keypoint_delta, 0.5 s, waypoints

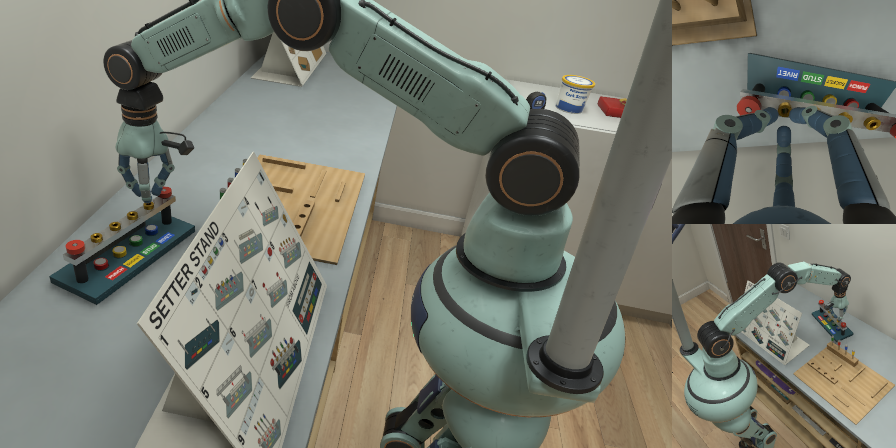R -311 573 914, -1 100 0, -72 -1 -69, 16, tips 0 -17 147, 14 8 147, -14 8 147. Base. Camera 688, 6 56 83, 99 -10 0

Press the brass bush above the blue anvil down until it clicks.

R499502499497499497504499503t500503500i498498500m502499500 B500500500
